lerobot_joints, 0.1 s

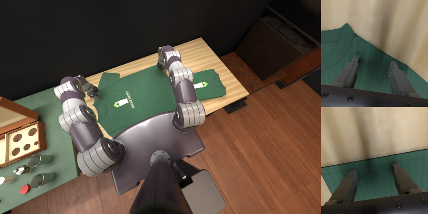R joints 14 82 13 35 0 50 -104, 589 -323 15, 1 0 -100, -100 0 -1, 68. L joints 10 82 6 48 0 45 -101, 587 285 14, 1 0 -100, 100 -1 1, 58. Torso joints 786. Base. Camera -9 -24 835, 32 -15 -93, -42 -91 0
{"right_j1.pos": 14.2, "right_j2.pos": 81.8, "right_j3.pos": 12.7, "right_j4.pos": 35.2, "right_j5.pos": -0.2, "right_j6.pos": 49.8, "right_j7.pos": -103.8, "right_grip.pos": 72, "left_j1.pos": 10.4, "left_j2.pos": 81.8, "left_j3.pos": 5.6, "left_j4.pos": 47.5, "left_j5.pos": 0.0, "left_j6.pos": 44.7, "left_j7.pos": -100.7, "left_grip.pos": 62, "t1.pos": 786.0, "forward.pos": 0.0, "left.pos": 0.0, "turn_left.pos": 0.0}

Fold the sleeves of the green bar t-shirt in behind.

{"right_j1.pos": 14.2, "right_j2.pos": 82.3, "right_j3.pos": 12.7, "right_j4.pos": 34.9, "right_j5.pos": -0.1, "right_j6.pos": 49.5, "right_j7.pos": -103.9, "right_grip.pos": 62, "left_j1.pos": 10.3, "left_j2.pos": 82.3, "left_j3.pos": 5.6, "left_j4.pos": 47.2, "left_j5.pos": 0.0, "left_j6.pos": 44.5, "left_j7.pos": -100.7, "left_grip.pos": 65, "t1.pos": 785.4, "forward.pos": 0.0, "left.pos": 0.0, "turn_left.pos": 0.0}
